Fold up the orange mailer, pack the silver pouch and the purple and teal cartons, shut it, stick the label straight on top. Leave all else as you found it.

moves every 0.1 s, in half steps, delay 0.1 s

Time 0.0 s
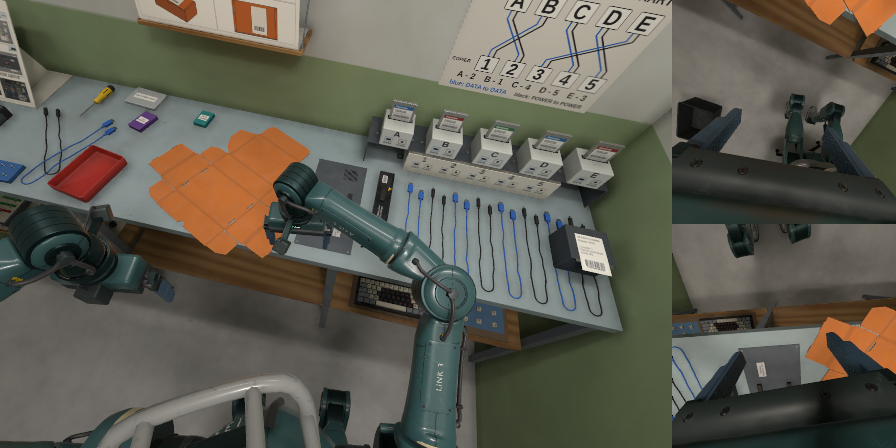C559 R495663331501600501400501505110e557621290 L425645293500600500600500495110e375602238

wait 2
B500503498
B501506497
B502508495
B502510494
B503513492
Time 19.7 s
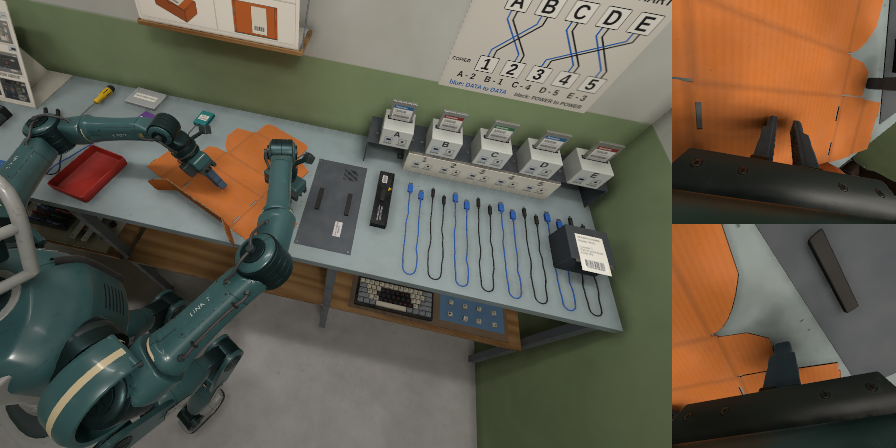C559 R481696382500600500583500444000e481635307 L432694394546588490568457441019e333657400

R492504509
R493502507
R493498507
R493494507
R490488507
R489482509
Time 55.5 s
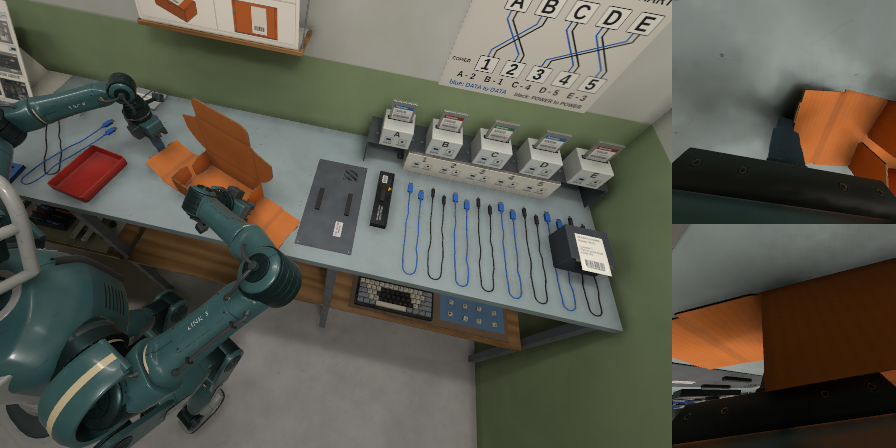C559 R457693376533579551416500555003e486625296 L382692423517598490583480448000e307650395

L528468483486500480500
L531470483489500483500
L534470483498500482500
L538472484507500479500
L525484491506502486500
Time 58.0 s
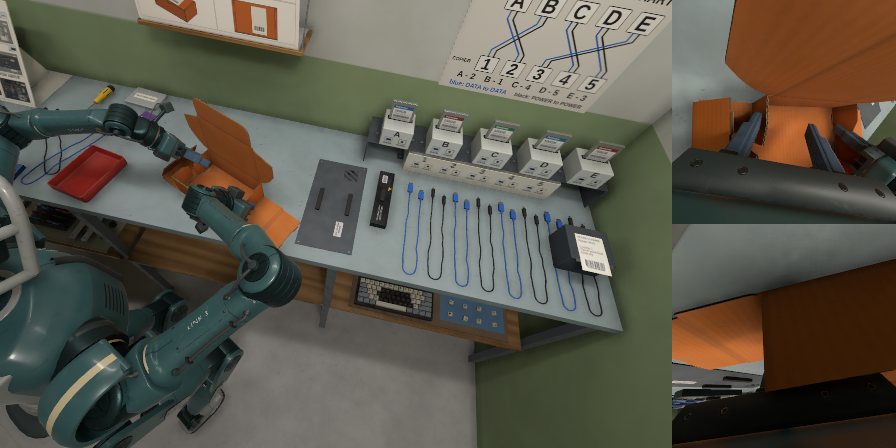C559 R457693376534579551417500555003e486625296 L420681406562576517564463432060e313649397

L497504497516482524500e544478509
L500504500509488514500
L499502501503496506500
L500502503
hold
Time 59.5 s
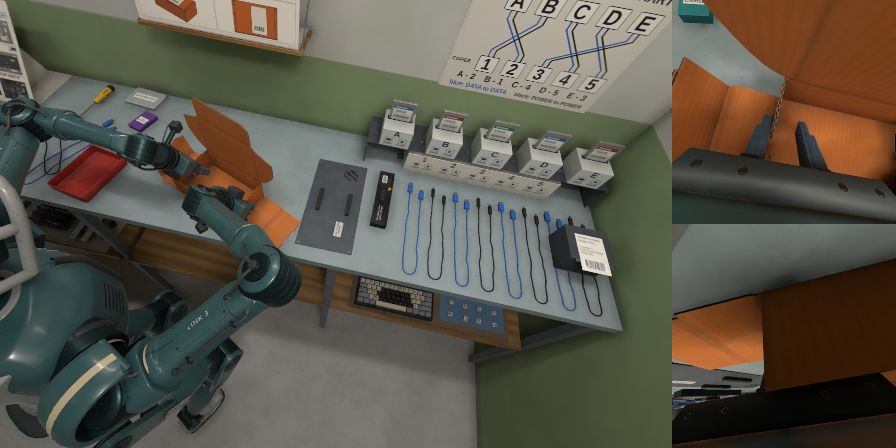C559 R457693376534579551416500555003e486625296 L416690406530583547584500446033e328646399

hold
L493512504497500500475
L487512507
L487512504
L493510501
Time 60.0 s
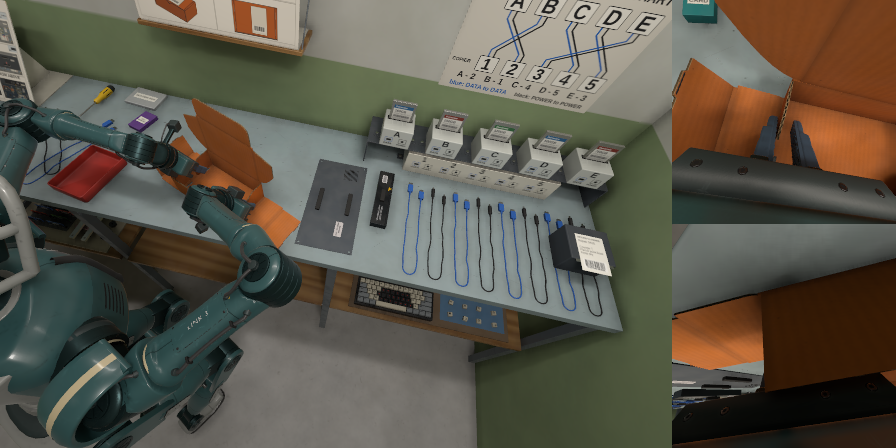C559 R457693376534579551416500555003e486625296 L414690407530583546584500446010e325646399

hold
hold
hold
L499524499
L499538499
L499550496
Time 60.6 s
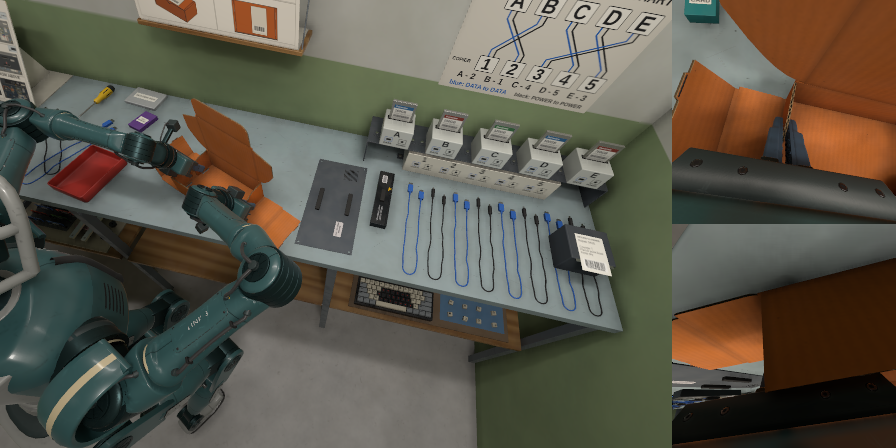C559 R457693376533579551416500555003e486625296 L414691408531583547584499446006e325647399

L497554494
L496548490
R503516500
hold
hold
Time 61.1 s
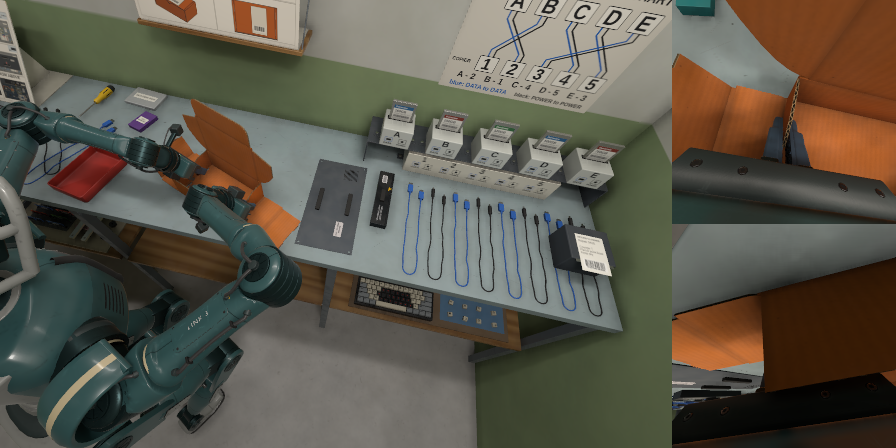C559 R457693376533580551416500555003e486625296 L414695408530583547584500446006e326648399

hold
L499516496499502499514
L500494500
L496462493e493474496
L487430485494502500500e486464494
L477412475473504505500e480458492
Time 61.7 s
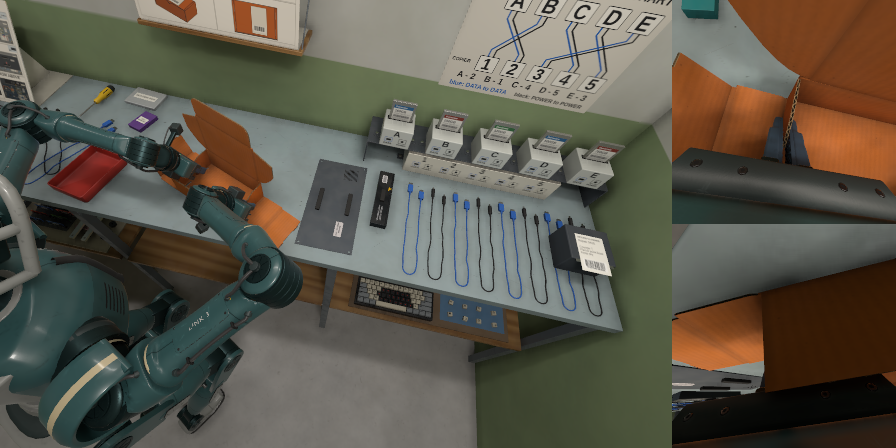C559 R456693376530579553416497553004e488626294 L413690408528583548585502447006e325644399

L466412475452504509500e474464492
L455446486442496505500
L449488501441484501500
L456510505446478501500
L469522500455478500500
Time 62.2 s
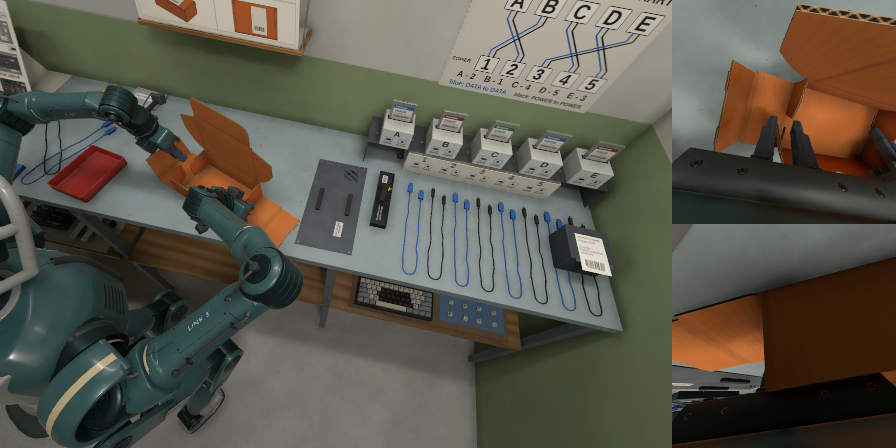C559 R456693376532579552416499554003e487625295 L403676404524596513588485454019e318641397

L484552496465482502500
L496576493473488505500
L510566493482496504500
L520556491487502507500
L539526485493510504500
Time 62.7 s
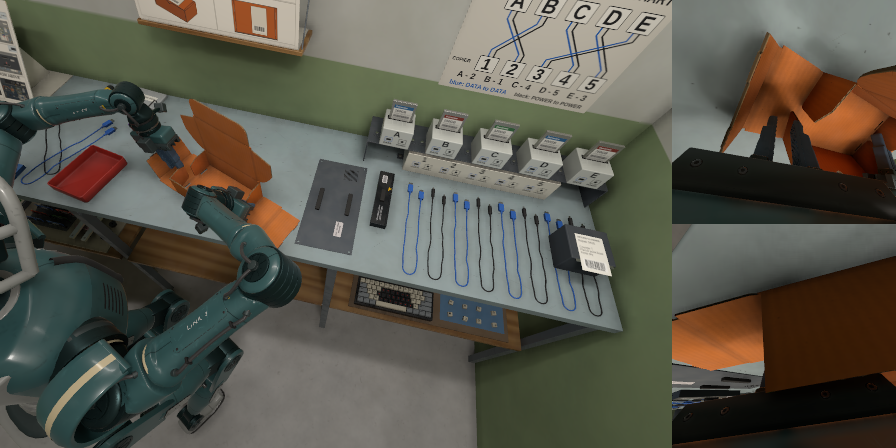C559 R456693376533579551416500554003e486625296 L400690402521596485593475473019e318649398

L548506474494516503500e551492508
L543502464494518503500e552492507
L535500459496520501500
L519500452494518500500
L507502450494516500500
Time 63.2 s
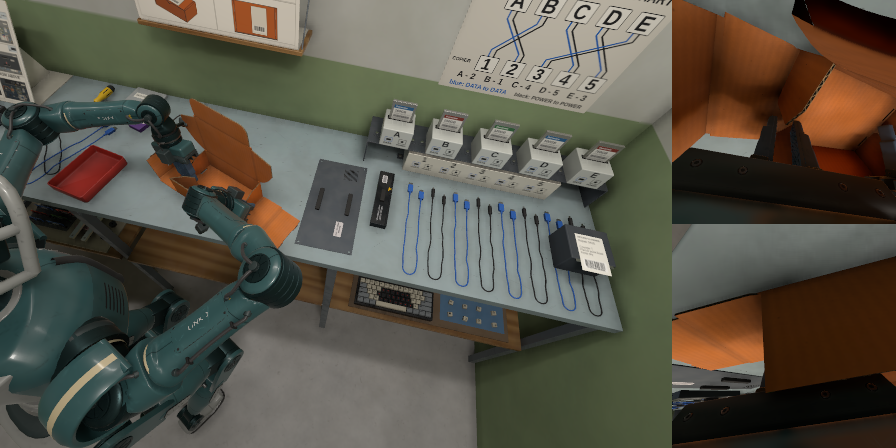C559 R456693376533579551416500554003e486625295 L411691393516596476588475460019e329649400

L501502467496510501500
hold
hold
hold
hold
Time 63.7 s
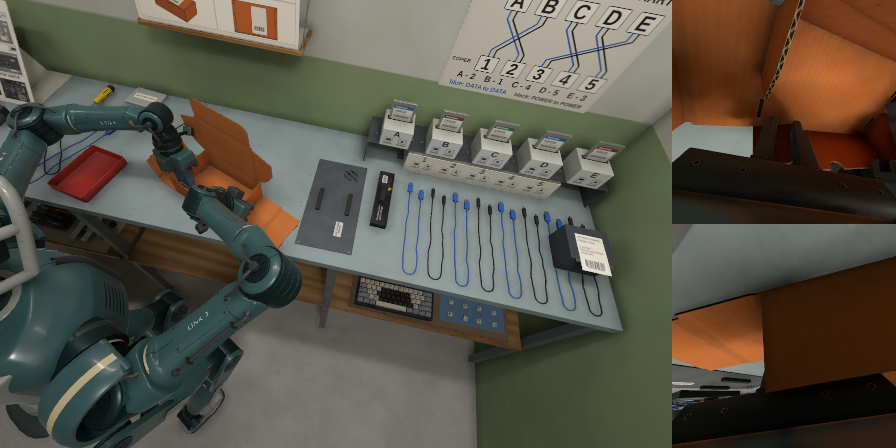C559 R456693376533579551416500554003e486625295 L411691388514595473586475455019e330649400

L501496504
L506468514
L507436530503502500500
L493418555516504501500
L474418575527504498500
L444442583525504486500e433476491
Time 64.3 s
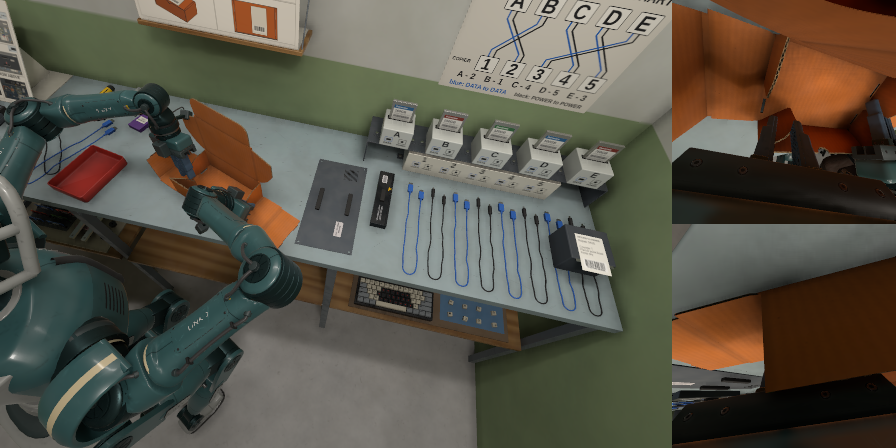C559 R456693376533579551416500554003e486625296 L410677397514597481585478452019e330641399

L419470583518502473500e387506484
L407498580512498467500e371528474
L416516572508494469500
L448516544505496480500
hold
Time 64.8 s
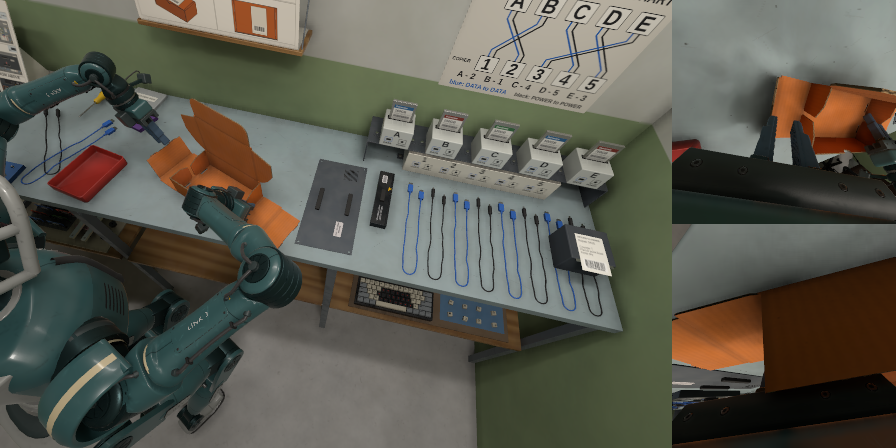C559 R456693376533579551416500554003e486625295 L388673417538592495579465450019e302647393

L501502501
hold
L503502500
L504508493501498504500
L504516484504498507500
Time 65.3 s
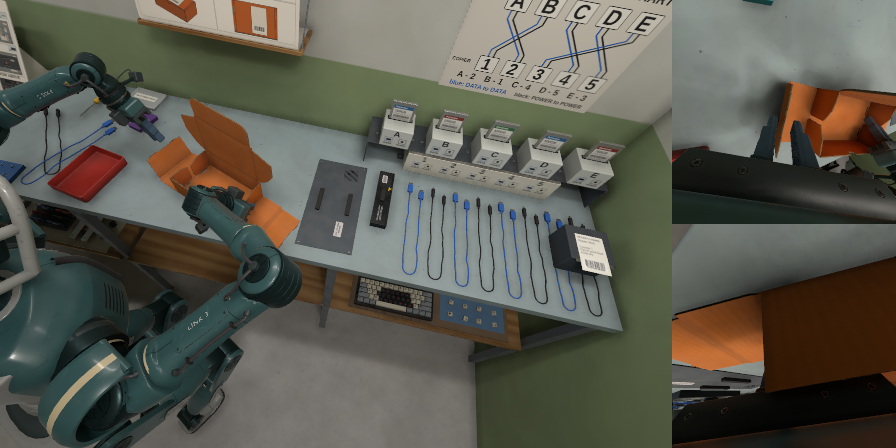C559 R456693376533579551416500554003e486625296 L388673417539592496579465449019e302647393

L508528486503500506500
L511538491
L511538494
L510528496
L506516497
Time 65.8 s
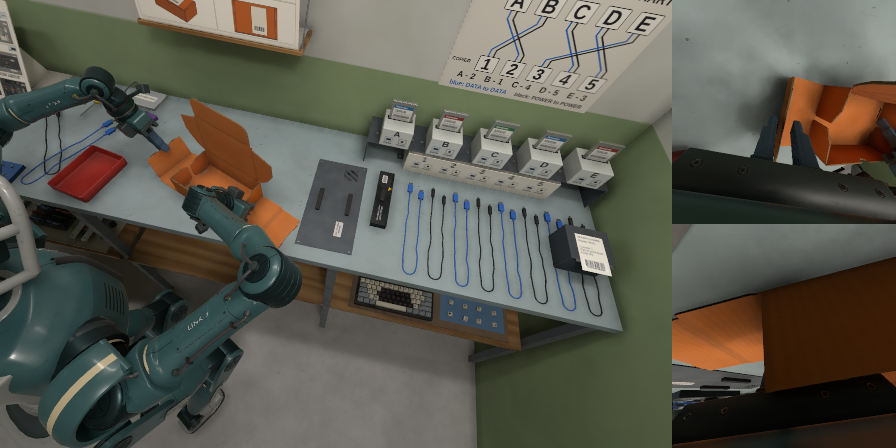C559 R456693376533579551416500554003e486625296 L390681414536593498580468449019e302649393

L503506500
hold
hold
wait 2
L501500501500500500480
hold
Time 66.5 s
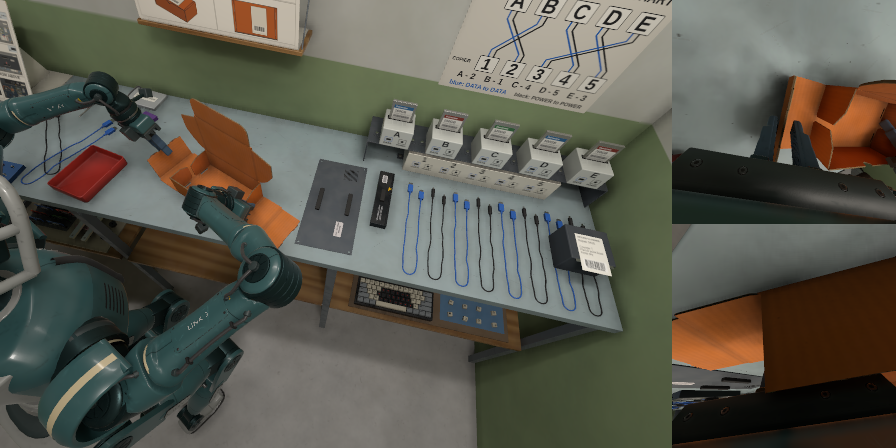C559 R456693376533579551416500554003e486625296 L390682414536593498580468449014e302649393

hold
hold
L503502500
hold
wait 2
L504496499503500503500
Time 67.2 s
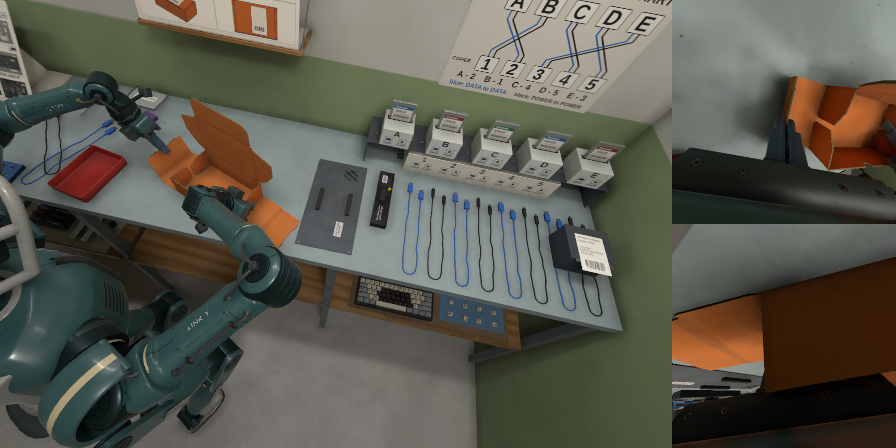C559 R456693376533579551416500554003e486625296 L390682414535594498580469449002e302649393

L510488496509500511500
L515480493513502518500
L518472490514502522500
L522468486516500524500
L527468484514500522500
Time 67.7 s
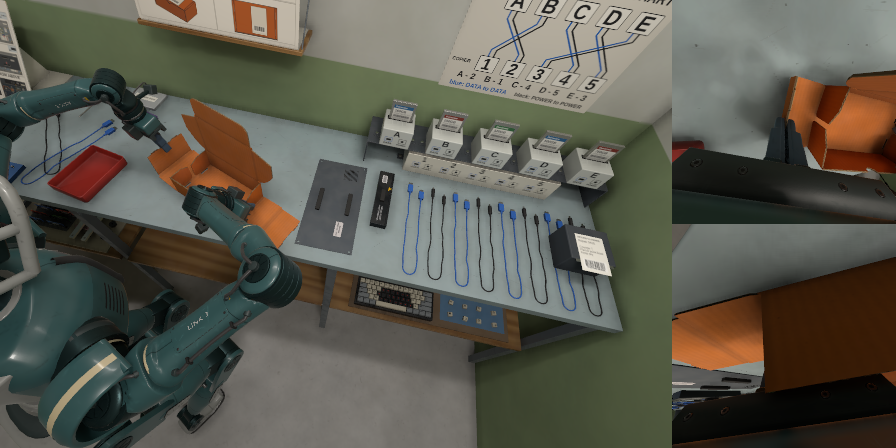C559 R456693376533579551416499554003e486625295 L393676412517598510584491447002e314643396

L531468483514500520500
L534470480514500520500
L538474478514502520500e566456498
L541478476514502520500e568446491
L542482474514500520500e568446485
